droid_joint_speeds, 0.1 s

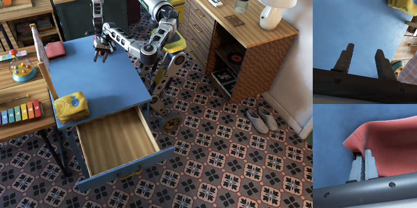R joints 73 40 -95 111 -108 80 75, 380 -133 818, 0 1 -100, -3 -100 -1, 4. L joints 84 45 -83 117 64 -85 -20, 470 148 961, 42 -2 -91, 91 -3 42, 42. Torso joints 398. Base. Camera 680 1362 1949, -28 -59 -76, -90 43 0

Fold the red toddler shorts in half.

[0.07, 0.28, 0.13, 0.16, 0.19, -0.04, -0.18, 1.00, 0.00, 0.01, 0.00, 0.00, 0.00, 0.01, -0.01, 0.61, 0.000, 0.000, 0.000, 0.00]
